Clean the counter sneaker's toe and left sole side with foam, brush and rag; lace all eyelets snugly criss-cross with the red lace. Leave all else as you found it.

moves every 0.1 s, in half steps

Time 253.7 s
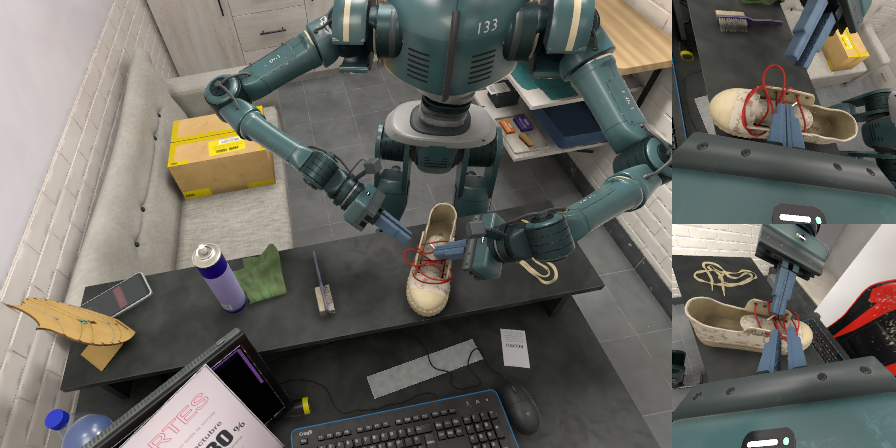C552 R519669370576547454476455414010e425635449 L532674366432565534533485593000e630649391

R497514502534504486500 L498500501
R498514504535504488500
R498512504535504488500
R497512502534504486500
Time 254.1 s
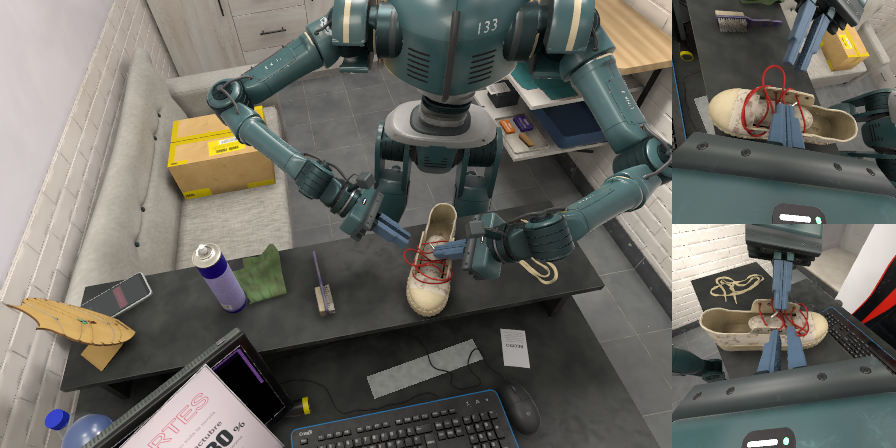C552 R518672371579549464470481407010e426637448 L532674366432565534533485593000e630649391

R497512502534504486500e506502488
R499512503535502488500 Le502494499
R503514501534502489500
R508522502531504488500
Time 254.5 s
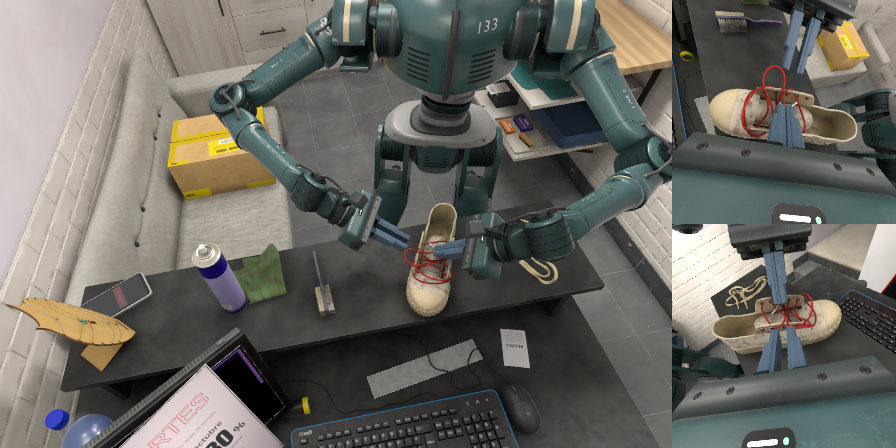C552 R519675371584549475468508406010e428638445 L532674366432565534533485593000e630648391

R516526499520504491500
R521526495
R521520495503500501500
hold
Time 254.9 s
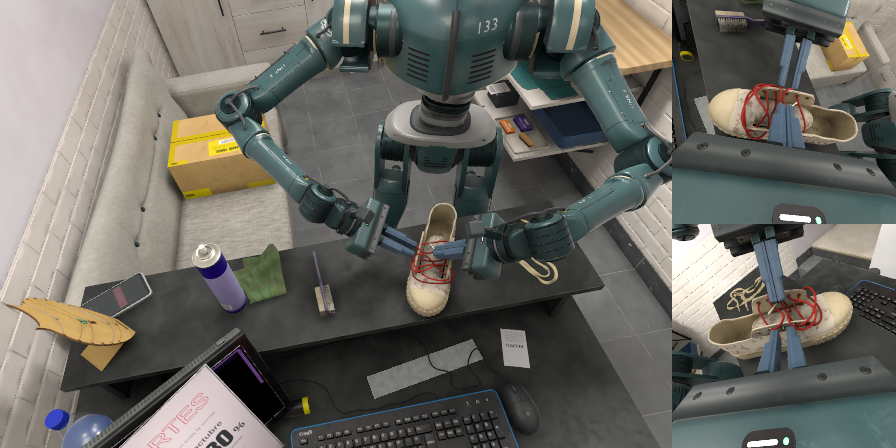C552 R523679370585548478467516407010e431641442 L532674366432565534533485593000e630648391

R502502499
hold
hold
hold
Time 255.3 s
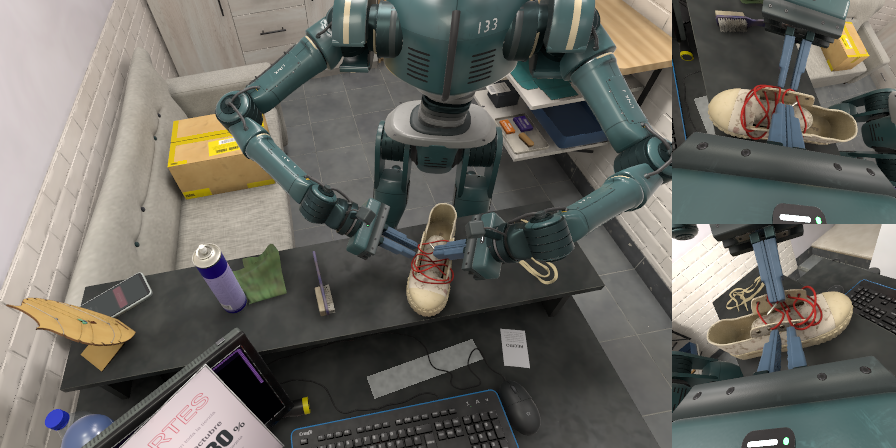C552 R523679370585548478467516407010e431641442 L532674366432565534533485593000e630648391

hold
hold
R491486501498502501503 L499478498
R483472504498504504503 L498456497499498503500
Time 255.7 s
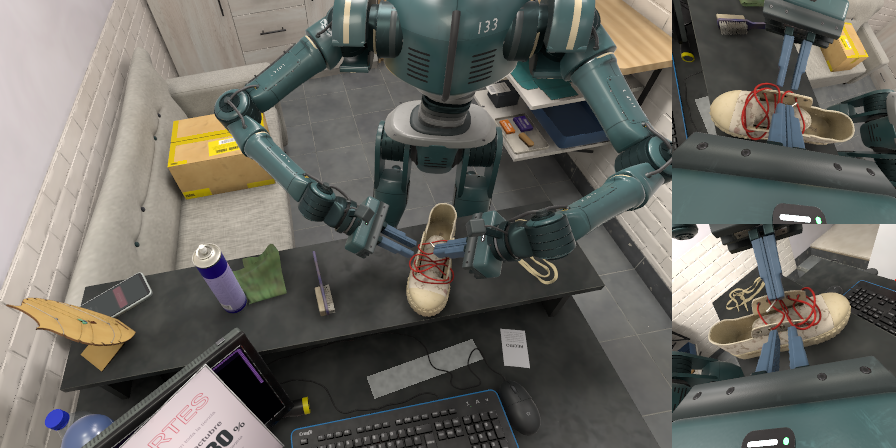C552 R521677370584549476466514407013e430640443 L532671366432565534533485593000e630648391

R488462504496510508500 L498452494495490511500
R496456501493518515500 L499460491492482520500
R503452501491522518500 L500468493493478525500
R504454499490520517500 L500472493491476526500
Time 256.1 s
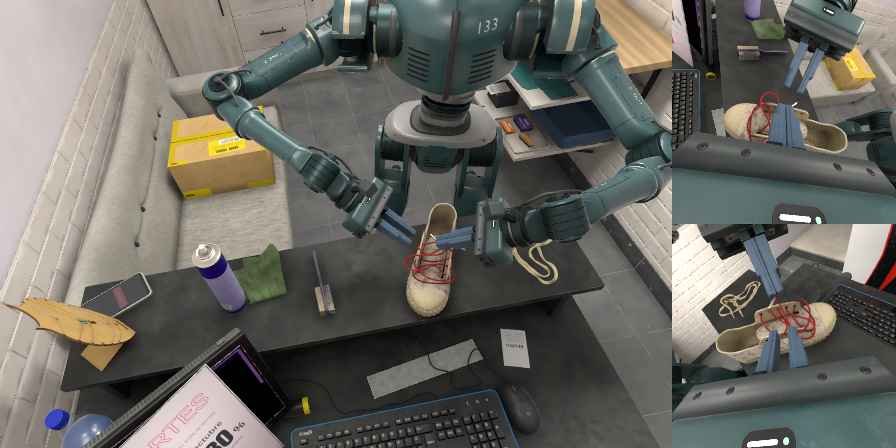C552 R520669371576555465455506411013e427630444 L531664365421557524524493597000e636648393

R509462496494516512500 L501476494492476523500
R513474494497510507500 L501482494492480520500
R510488493 L501490497496490512500
R502496496
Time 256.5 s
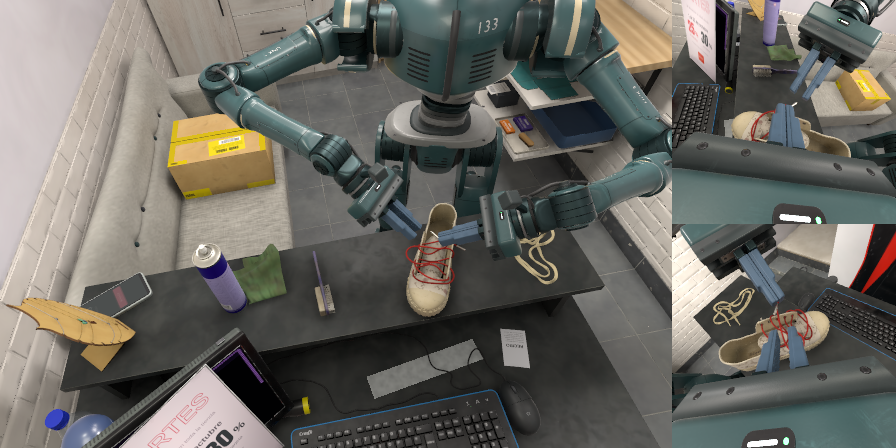C552 R522663370569558457447500415013e427624442 L532660364412546510511500599000e643651398

R499500498500500500500
L500500500500500500500
R501500502
hold
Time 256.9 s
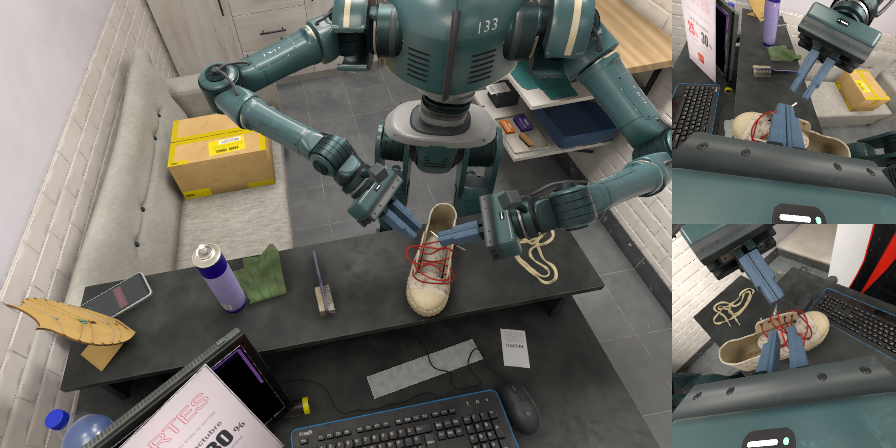C552 R522663370569558457447500415013e427624442 L531659364411545510511500599000e643651398

hold
hold
R509498499503512505503
R517496500506526508500
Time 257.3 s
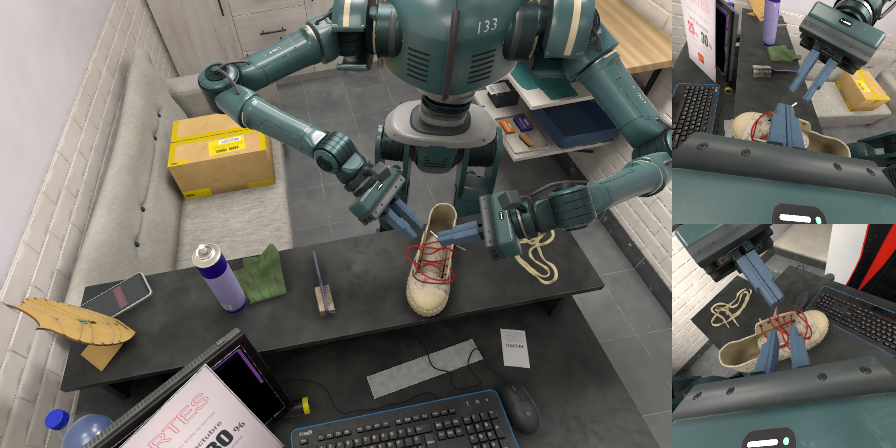C552 R523663370567560456444500417016e428623441 L531659364411545510511500599000e643651398

R526492502507534510495
R523492498508536509500e527492462
R520494494506526505500e525492463
R518498490502516503500
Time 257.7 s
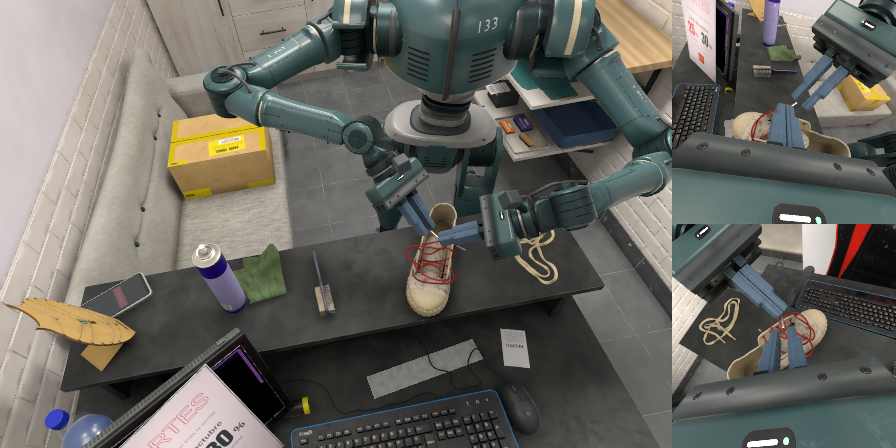C552 R528662369550566444426500433011e433620433 L531660364411545510511500599000e643651398

R514502488
R511498488
R505502494
R501502497502500499489
